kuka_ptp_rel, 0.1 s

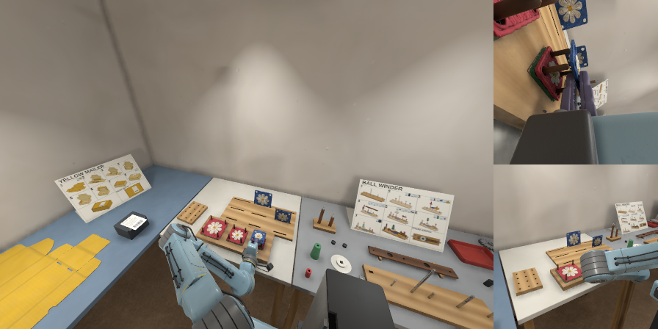R joints 29 100 -38 141 86 -114 17, 103 -409 74, 0 -100 0, 0 0 100, 6. Torso joints 585. Base. Camera -29 100 818, 30 -82 -50, -94 -34 0

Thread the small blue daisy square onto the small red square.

PTP_REL {A1 -0.02, A2 0.23, A3 0.21, A4 -0.37, A5 0.14, A6 0.19, A7 -0.26}
GRIP(0.0)
